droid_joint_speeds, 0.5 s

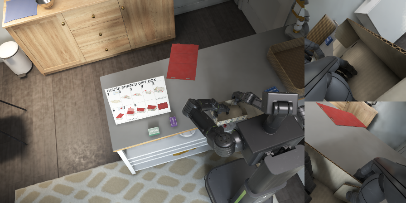R joints 11 22 -36 102 2 -65 50, 487 -115 796, 2 14 -99, 99 -10 0, 5, tips 13 27 103, 21 44 106, 4 45 105, -10 46 101, -23 48 92. L joints 76 14 -133 76 -33 16 99, 436 -4 755, 1 0 -100, 7 100 0, 61, tips 12 -3 104, 18 -76 105, 3 -79 105, -11 -75 102, -23 -78 91. Torso joints 774. Base. Camera -323 552 2518, 51 -6 -86, -30 -95 -12

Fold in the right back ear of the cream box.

[0.01, 0.09, -0.05, 0.09, 0.03, -0.03, 0.07, 0.79, 0.000, -0.023, 0.003, 0.006, 0.030, 0.003, 0.000, 0.023, 0.001, 0.000, 0.016, 0.000, 0.000, 0.017, 0.000, 0.00, 0.00, 0.00, 0.00, 0.00, 0.00, 0.00, 0.19, 0.000, 0.000, 0.000, 0.000, 0.000, 0.000, 0.001, 0.006, 0.003, 0.000, 0.000, 0.000, 0.000, 0.000, 0.000, 0.000, 0.000, 0.000, 0.000]
